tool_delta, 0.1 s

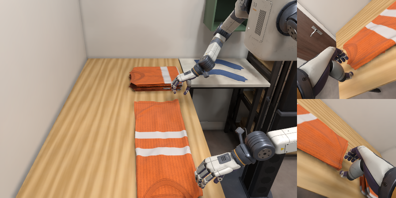R 191 687 1194, -17 98 -1, -98 -17 -2, 46, tips 15 16 125, 21 77 125, 4 78 126, -12 79 122, -28 80 109. L 220 686 567, -18 98 -1, 98 18 3, 47, tips 15 -16 124, 21 -78 125, 4 -78 125, -12 -79 122, -28 -80 109. Base. Camera 1570, 0 52 85, 100 -1 0

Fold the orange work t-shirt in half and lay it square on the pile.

R501503500501500499513t500490500i500510500m500510500r500510500l500509500 L503499499499500499516t500512500i500488500m500488500r500488500l500488499
